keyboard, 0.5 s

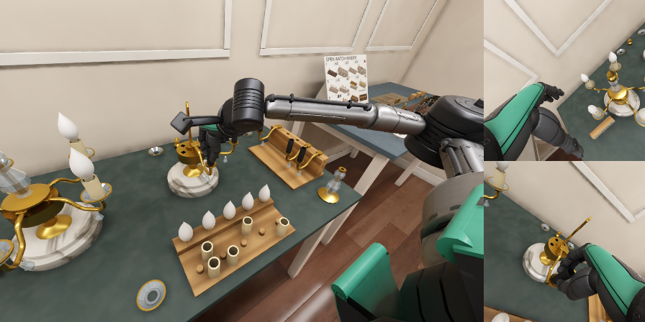R -53 304 393, -6 99 10, -48 -11 87, 11, tips 14 35 124, 24 59 125, 6 62 126, -10 43 56, -21 40 54. L -533 53 114, 1 100 0, 38 -1 -93, 96, tips 15 12 123, 21 -106 124, 4 -106 125, -13 -107 122, -28 -104 102. Base. Head -34 32. Camera 518, 6 63 78, 100 -9 0

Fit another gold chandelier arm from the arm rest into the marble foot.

R> f6 x11
